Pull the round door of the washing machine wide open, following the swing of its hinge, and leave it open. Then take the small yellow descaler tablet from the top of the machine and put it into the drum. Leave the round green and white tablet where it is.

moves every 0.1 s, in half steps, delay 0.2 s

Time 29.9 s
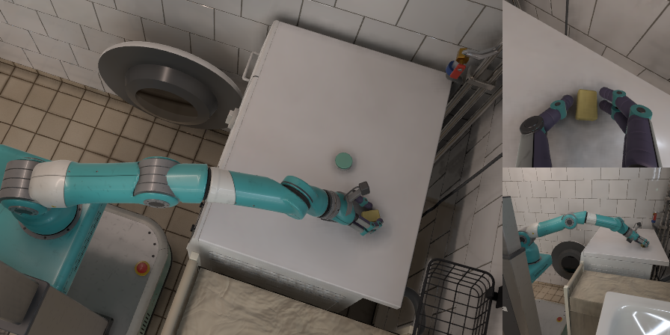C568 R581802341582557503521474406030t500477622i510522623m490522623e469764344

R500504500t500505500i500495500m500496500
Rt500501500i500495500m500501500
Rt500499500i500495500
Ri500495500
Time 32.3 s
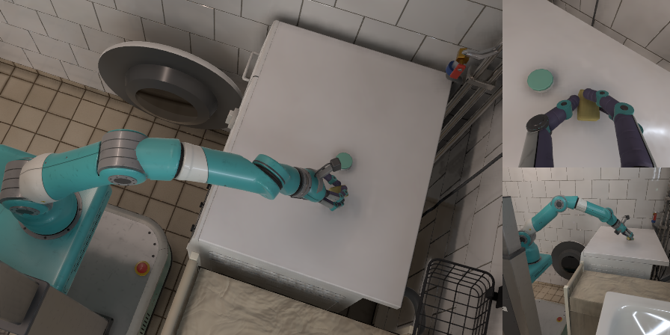C568 R561794353575565513531483406011t500485621i510503621m490520623e456741347

R414500552507494505500
R411500554506496504500
R405500557506496504500
R404500559506498504500
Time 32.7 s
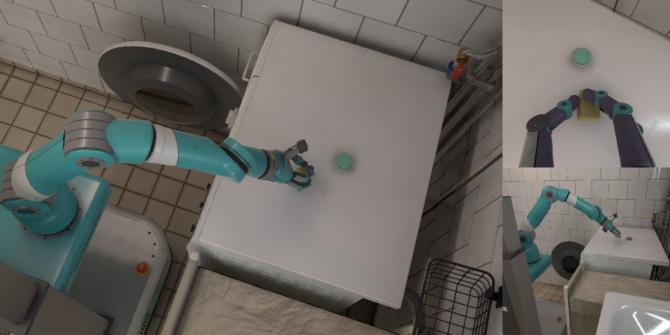C568 R540794366571567520535490407011t500485621i510502621m490520623e440727351

R402500560505500502500t500510496i500500501m500486495
R402498560504500500500
R402498560504502500500
R404500559504502500500
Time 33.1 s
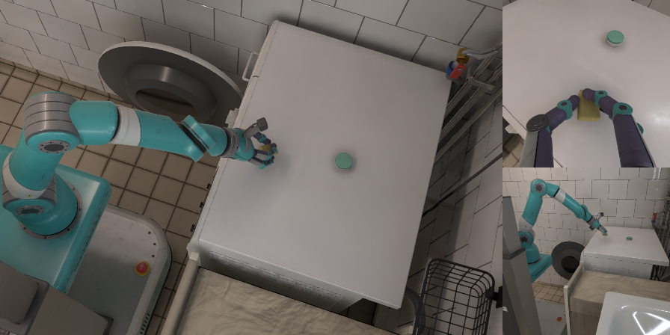C568 R519793379571567522536493407011t500485621i510502622m490519623e425720354

R403504557502504504500
R405514557499506507500e451490504
R411528554496508511500
R410554552491510518500t500508497i500502500m500487496
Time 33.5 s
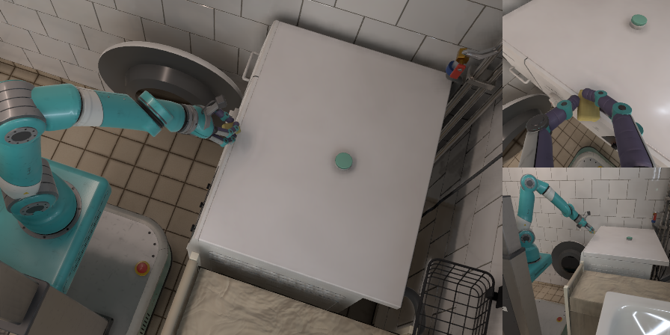C568 R500793391571567521532495406011t500485621i510502622m490519623e413715356

R423566548486514522500t500507498i500503501m500488497
R446580539483516524500t500509497i500502501m500487496
R460582532481518520500t500510496i500499500m500486495
R473568522483514515500t500509497i500499500m500487496
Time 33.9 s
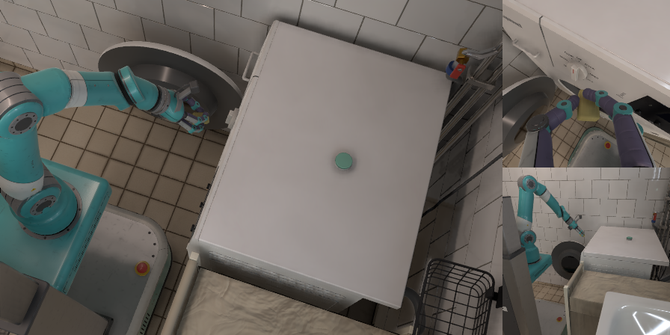C568 R484807401562578507524490404012t500485621i510503622m490519623e414718363

R485546514487510511500t500507497i500501500m500489496
R492522506
R497508504
Rt500507498
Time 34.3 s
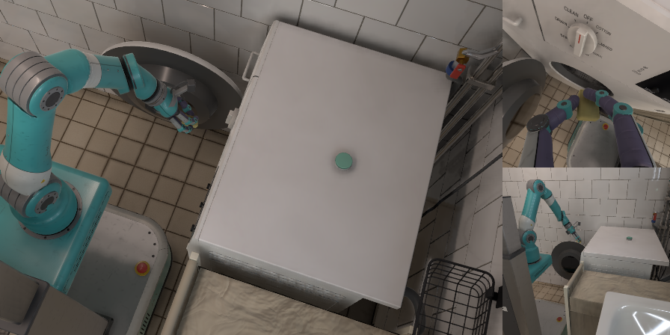C568 R479818404556583495518482403012t500485621i510503622m490519623e419722373

hold
hold
hold
R500502500
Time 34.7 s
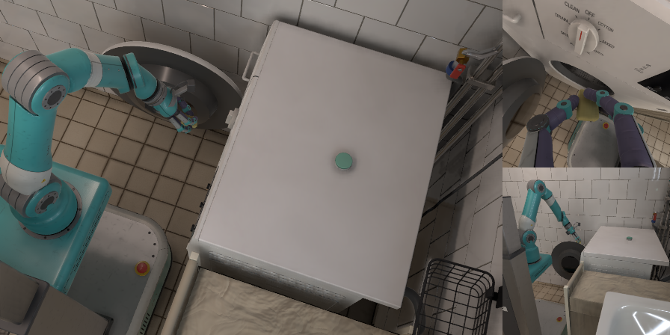C568 R479818404556583495518482403012t500485622i510504622m490519622e419722373

R500508500e500510500
R500518500e499520498
R500530500e499530498
R500538500e500538500
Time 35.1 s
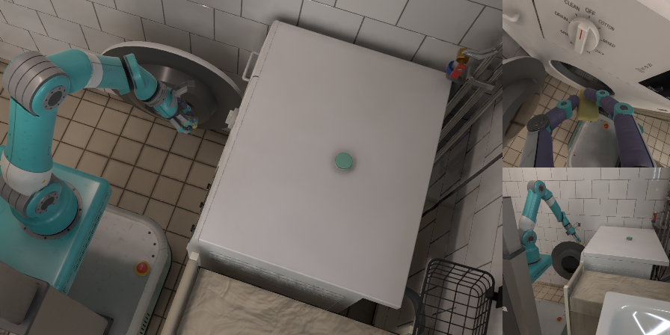C568 R479819404556583495518482403012t500485622i510504622m490519622e419723373

R500548500e504544503
R500552500e504546505
R500550500e504546503
R500546500e501544502
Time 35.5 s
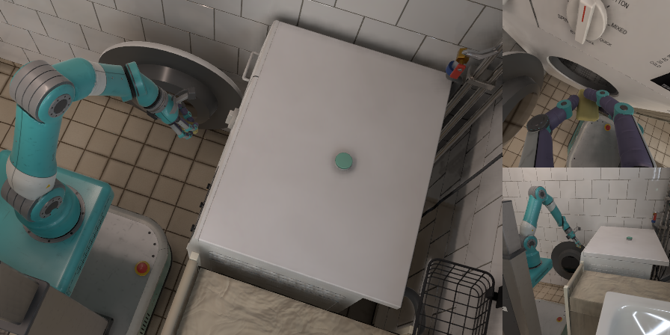C568 R479830404556583495518483403012t500485622i510504622m490519622e420733374

R499540498e499542498
R500540500e499542498
R500542500e500542500
R500542500e500542500
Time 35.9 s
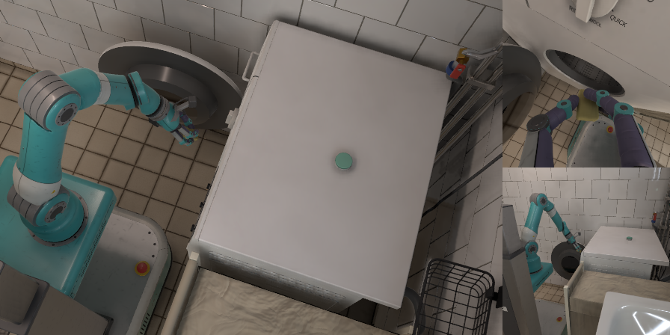C568 R479839404556583495518483403012t500485622i510504622m490519622e420742373

R500542500e500542500
R500544500e501542502
R500542500e500542500
R500542500e500542500
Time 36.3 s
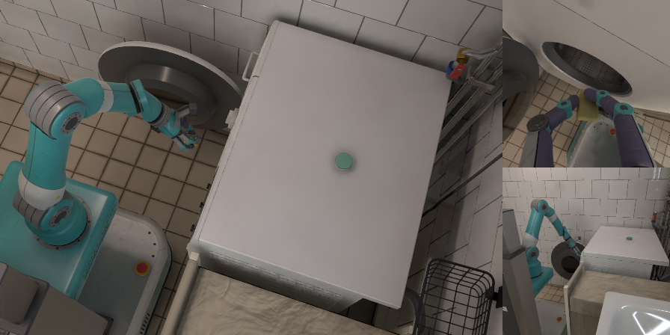C568 R479847404556583495518483403012t500485622i510504622m490519622e420749374

R500538500e499542498
R500540500e499542498
R500540500e499542498
R500544500e500544500
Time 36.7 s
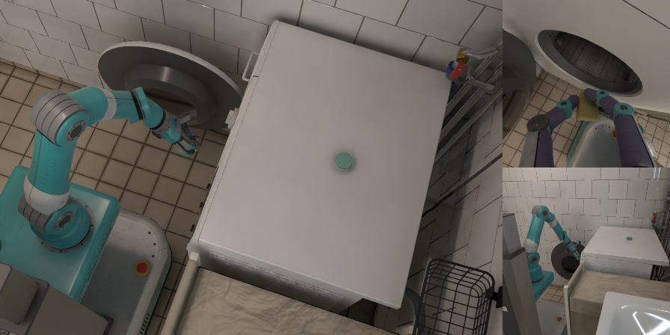C568 R479856404556583495518483403012t500485622i510504622m490519622e420758374

R500542500e500544500
R500544500e500544500
R500544500e500544500
R500544500e500544500
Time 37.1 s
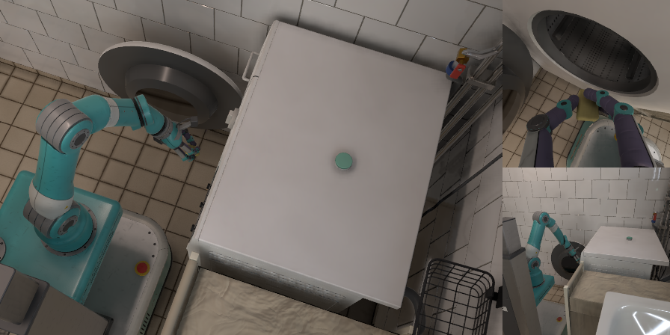C568 R479866404556583495518483403012t500485622i510504622m490519622e420769374

R500536500e496540497
R500528500t500508497e494536492
R500518500e496524495
hold
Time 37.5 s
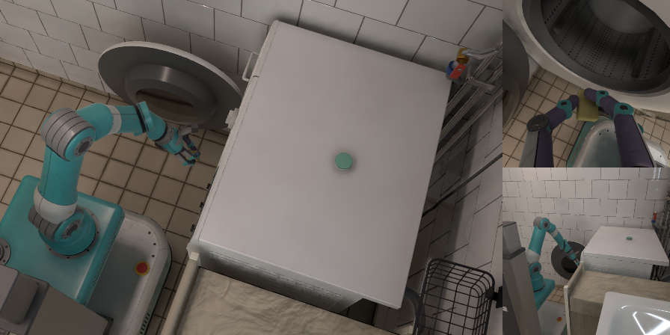C568 R479874404556583495518483403012t500485622i510504622m490519622e420778373

hold
hold
hold
R512516501498502501500
